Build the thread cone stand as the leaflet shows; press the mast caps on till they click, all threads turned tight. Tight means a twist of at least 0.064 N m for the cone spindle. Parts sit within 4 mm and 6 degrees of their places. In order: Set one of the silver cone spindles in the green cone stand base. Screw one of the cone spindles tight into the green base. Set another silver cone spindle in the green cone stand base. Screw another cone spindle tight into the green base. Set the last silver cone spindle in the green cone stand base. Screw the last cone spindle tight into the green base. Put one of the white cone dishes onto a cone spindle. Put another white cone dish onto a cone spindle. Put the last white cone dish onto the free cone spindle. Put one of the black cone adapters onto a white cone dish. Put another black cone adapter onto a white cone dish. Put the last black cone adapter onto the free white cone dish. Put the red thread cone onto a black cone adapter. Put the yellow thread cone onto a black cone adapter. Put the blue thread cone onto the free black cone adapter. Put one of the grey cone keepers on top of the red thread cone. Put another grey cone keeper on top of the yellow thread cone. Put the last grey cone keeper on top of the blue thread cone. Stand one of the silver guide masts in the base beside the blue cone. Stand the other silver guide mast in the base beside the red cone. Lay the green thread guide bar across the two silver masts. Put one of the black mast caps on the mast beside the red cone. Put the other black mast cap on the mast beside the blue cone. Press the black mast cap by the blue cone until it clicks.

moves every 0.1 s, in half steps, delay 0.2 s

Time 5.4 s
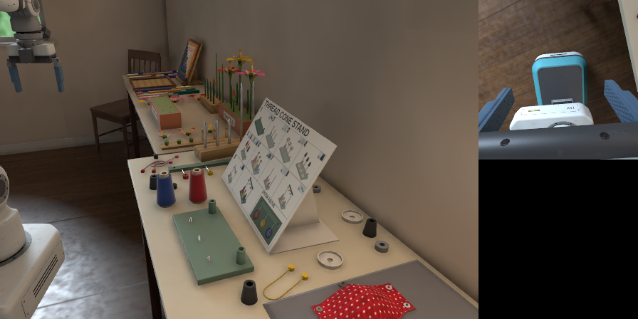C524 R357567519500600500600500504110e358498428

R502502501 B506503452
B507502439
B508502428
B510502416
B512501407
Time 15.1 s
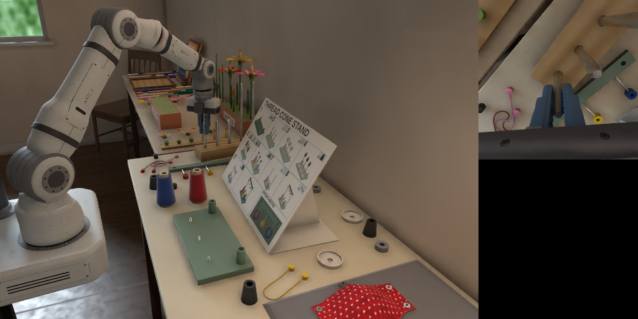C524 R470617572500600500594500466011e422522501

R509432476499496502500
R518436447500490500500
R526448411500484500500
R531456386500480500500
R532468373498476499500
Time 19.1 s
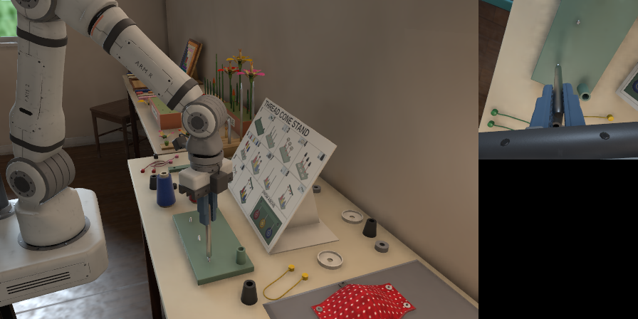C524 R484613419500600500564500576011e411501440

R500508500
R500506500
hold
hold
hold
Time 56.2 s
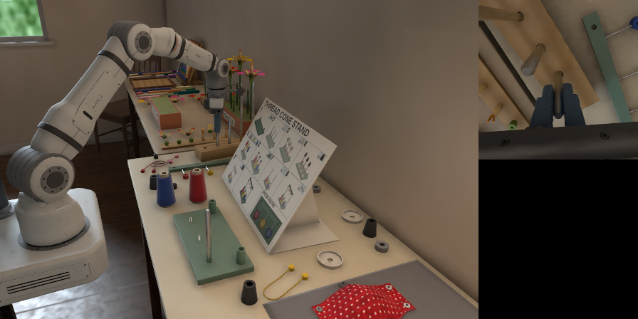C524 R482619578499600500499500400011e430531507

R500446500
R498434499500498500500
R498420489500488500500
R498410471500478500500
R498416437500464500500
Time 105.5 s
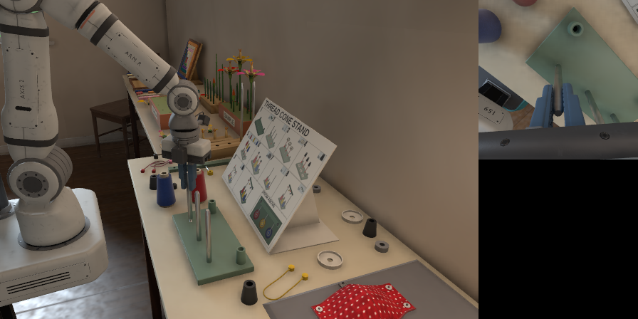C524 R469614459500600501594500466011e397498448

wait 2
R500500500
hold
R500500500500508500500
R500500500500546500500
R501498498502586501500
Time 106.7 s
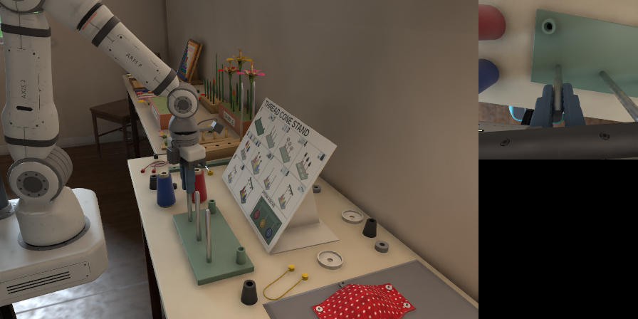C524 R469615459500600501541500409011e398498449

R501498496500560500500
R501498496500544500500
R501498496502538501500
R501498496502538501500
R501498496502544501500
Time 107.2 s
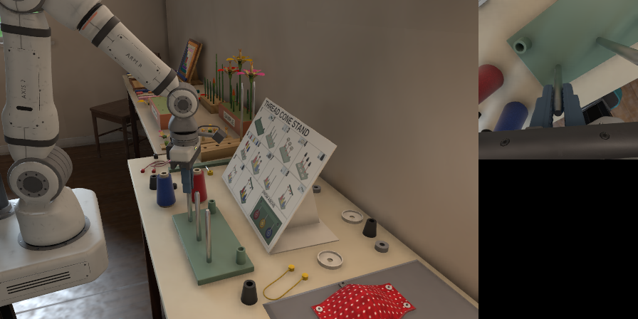C524 R469615459500600500480500402011e398498449

R501498496502568501500
R501498496502596501500
R501498496502612501500
R501498496502616501500
R501498496502616501500
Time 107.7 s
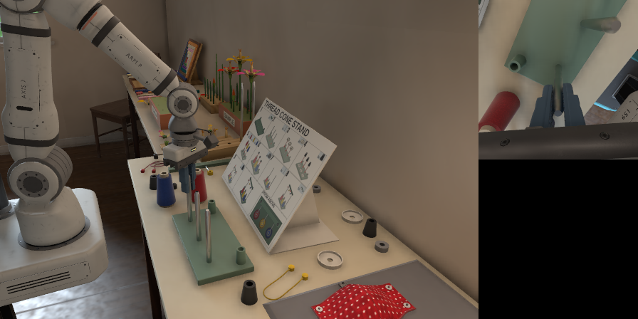C524 R469615459500600500429501430011e398498449

R501498496502616501500
R501498496502616501500
R501498496502616501500
R500498496502616501500
R500498496500618500500
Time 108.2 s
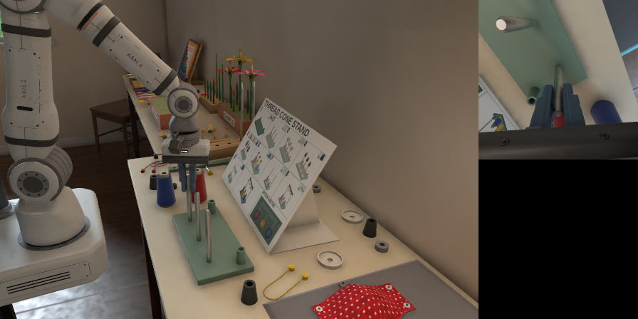C524 R469615459500600500403500523011e398498449

R500498496500618500500
R500498496500608500500
R500498496500570500500
R499498497502530501500
hold
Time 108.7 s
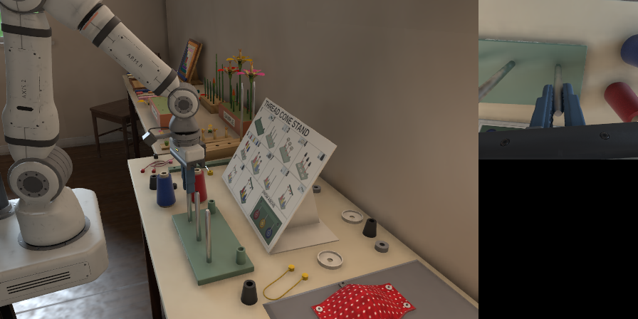C524 R470616459500600500464500593011e398498449

hold
R500500500500500500500
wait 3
R500500500500500500510
R500500500500500500508
hold
hold
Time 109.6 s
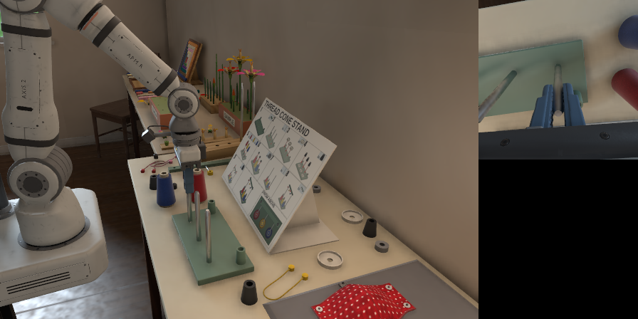C524 R470616459500600500470500596011e398498449

R498500499500496500500
R499498497500462500500
R499498497500420500500
R501498498500392500500
R500500500500384500500
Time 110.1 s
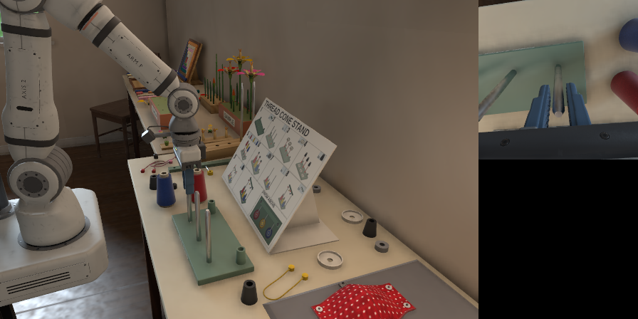C524 R469615459500600501446500584019e398498449

R500500500500382500500
R500500500500384500500
R500498500501384498500
R500498500501384498500
R500500500500382500500
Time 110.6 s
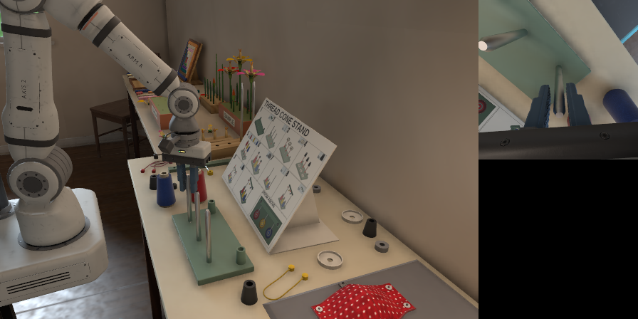C524 R469615459500600500400500509019e398498448

R500500500500382500500
R500500500500382500500
R498500499501384498500
R500500500500384500500
R500500500500384500500
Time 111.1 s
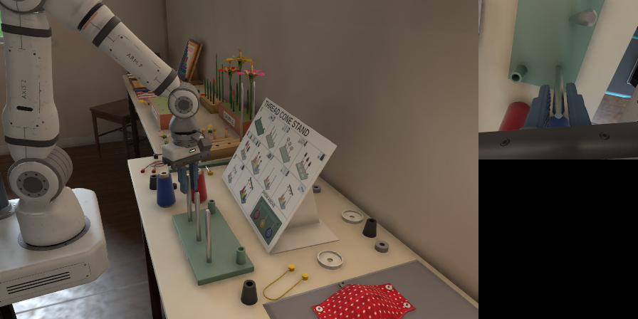C524 R469615459500600501441501419019e398498448

R500500500500382500500
R500500500501382498500
R500498500501384498500
R500498500501384498500
R500500500498384499500
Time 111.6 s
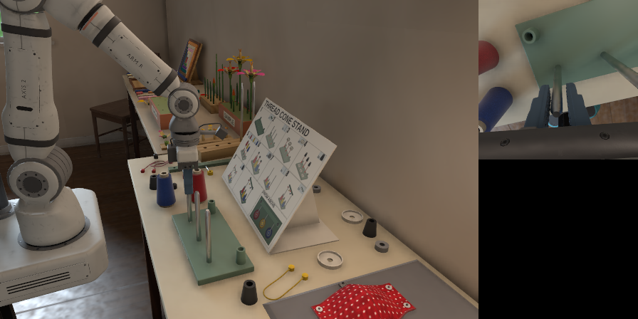C524 R470615459500600501538501408019e398498448

R500500500498382499500
R500500500500382500500
R500500500501384498500
R500500500501384498500
R500500500501384498500
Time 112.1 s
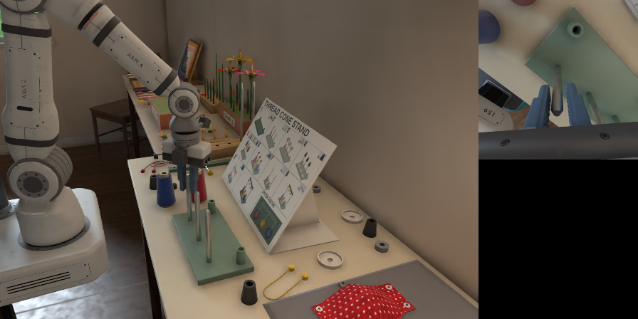C524 R469615459500600501599501485019e398498449

R500500500500384500500
R500500500500386500500
R500500500500418500500
hold
hold
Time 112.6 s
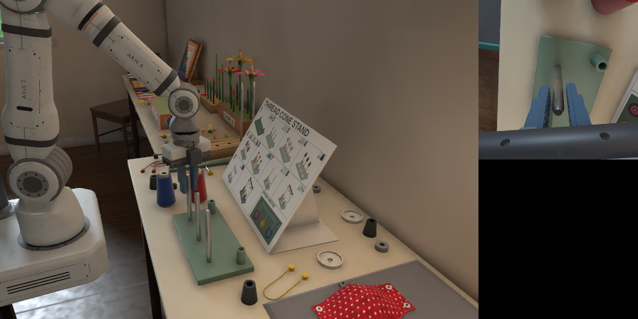C524 R469615459500600501567500575019e398498449

R500498500500500500481
hold
hold
hold
R500500500500504500500
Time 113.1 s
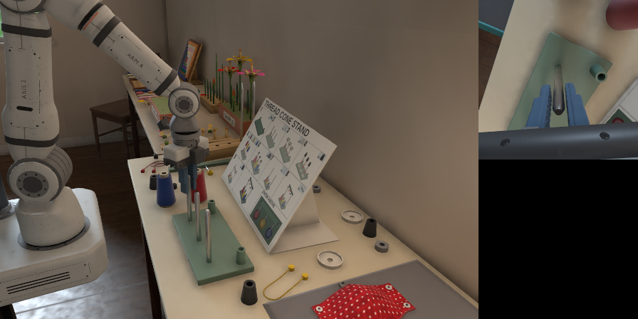C524 R470615459500600501561500579011e398498449

R500500500500536500500
R500500500500580500500
R500500500500608500500
R500500500500616500500
R500500500500616500500
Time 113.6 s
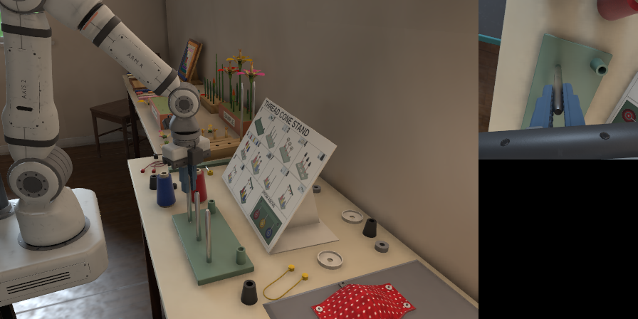C524 R469615459500600501585500553011e398498448

R500500500500618500500
R502500501499618502500
R502500501499616502500
R502500501499616502500
R502500501501616503500
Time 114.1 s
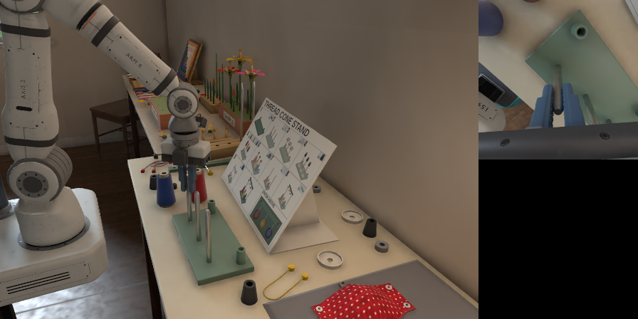C524 R469615459500600501589500455011e398498448

R502500501501618503500
R504500500501618503500
R504500500501618503500
R504500500501616503500
R503500499501616503500
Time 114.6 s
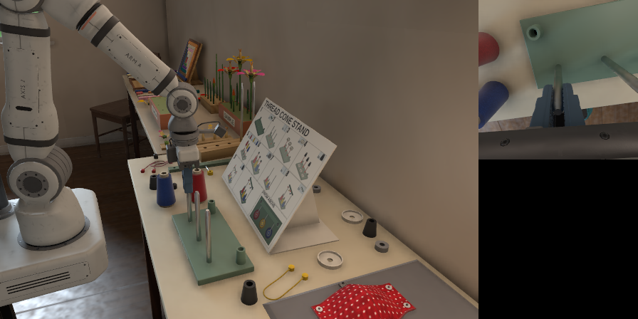C524 R469615459500600501508500400011e397498449

R503500497502616501500
R503500497502618501500
R503500497502618501500
R503500497502618501500
R503500497502616501500
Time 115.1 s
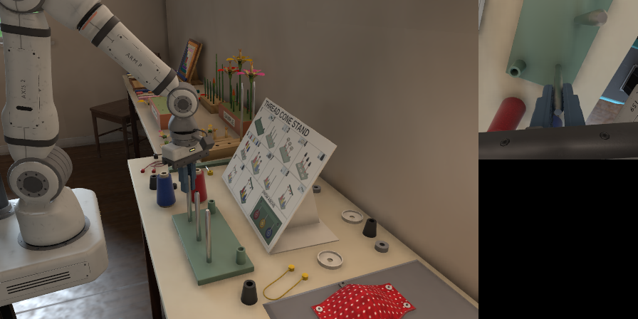C524 R469615459500600500419500441011e398498449

R501500496502616501500
R501500496502618501500
R501500496502618501500
R501500496502616501500
R500500496500616500500
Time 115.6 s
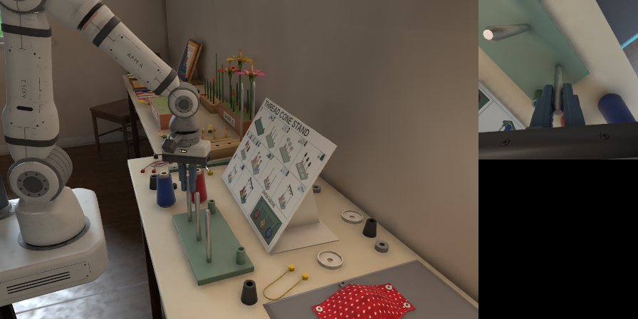C524 R469615459500600500408500539011e398498449

R500500496500614500500
R499500497500582500500
R499500497
R499500497500508500500
hold
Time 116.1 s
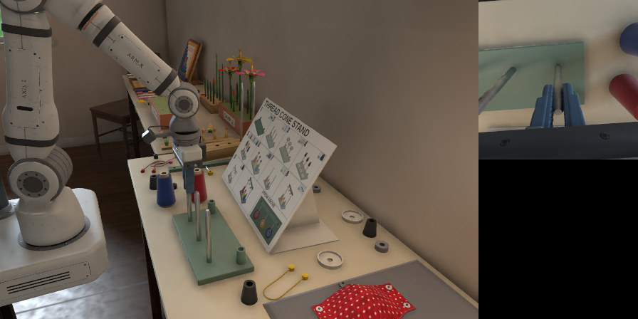C524 R470615459500600500469500595011e398498449

hold
R499500497500498500510
R499500497500498500508
hold
hold
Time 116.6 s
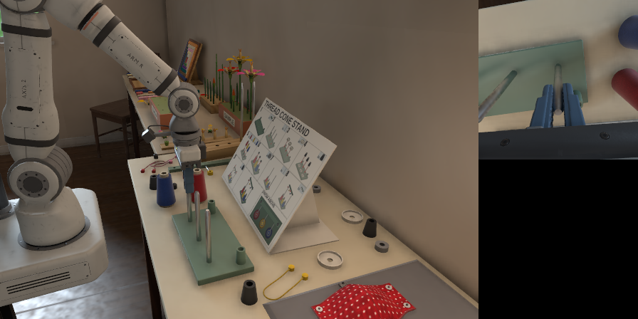C524 R470615459500600500470500595015e398498449

R500500500500496500500
R500500500500464500500
R500500500500420500500
R500500500500392500500
R500500500500384500500
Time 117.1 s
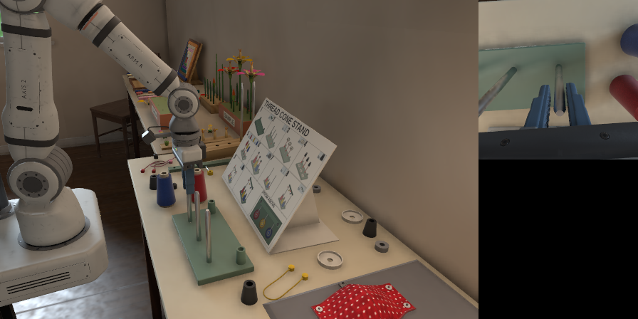C524 R470615459500600500438500579019e398498449

R500500500500384500500
R500500500501382498500
R500500500501382498500
R500500500500384500500
R500500500500384500500
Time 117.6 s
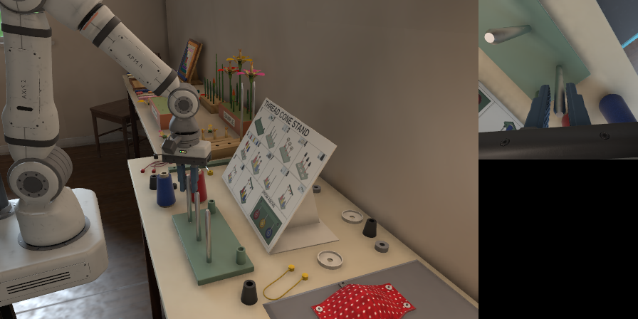C524 R470616459501600501400501498019e398498448

R500500500500382500500
R498498499500382500500
R500498500500384500500
R500500500500384500500
R500500500501384498500
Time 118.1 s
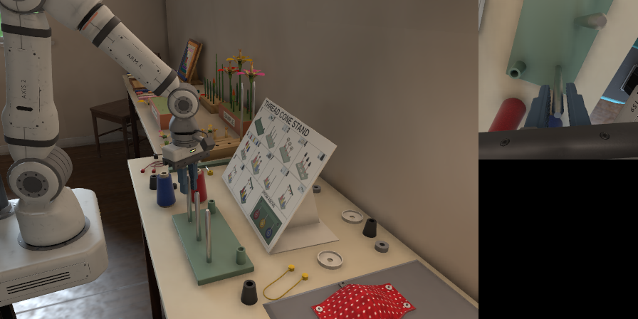C524 R469615459500600501449501414019e398498449

R500500500501382498500
R500500500500382500500
R500500500500384500500
R500500500500384500500
R500498500501384498500
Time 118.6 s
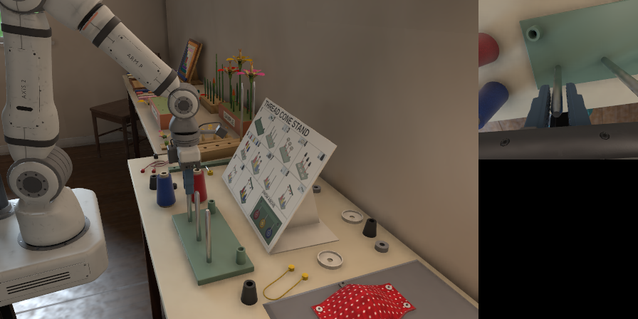C524 R470616459500600501556501417019e398498449

R500500500501382498500
R500500500501382498500
R500500500499384497500
R500500500499384497500
R500500500500384500500
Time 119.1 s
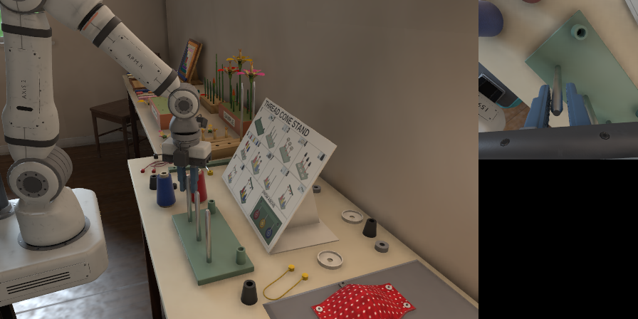C524 R470615459500600501600500494019e398498448

R500500500500382500500
R500500500500386500500
R498498499501420498500
R500498500500464500500
R500500500
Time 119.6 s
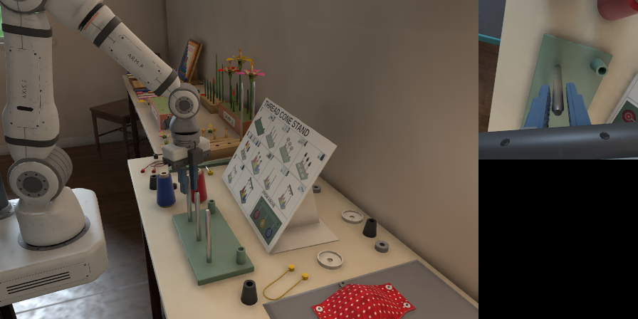C524 R469615459500600501563500577019e398498449

R500500500500500500481
R500500500
hold
hold
hold
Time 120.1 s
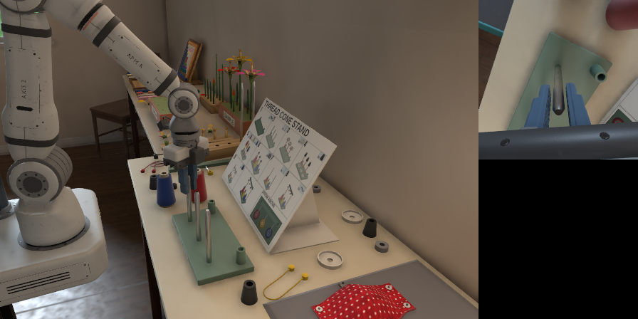C524 R469615459500600501561499579012e398498449

hold
R500500500500502500500
R500500500500536500500
R500500500500580500500
R500500500500610500500
R500500500500616500500
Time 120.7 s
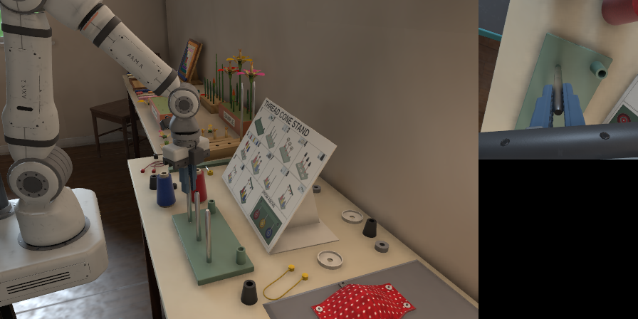C524 R469615459500600501579500561011e398498449

R500500500500616500500
R502500501499614502500
R502500501499592502500
R502500501500564500500
R502500501500544500500
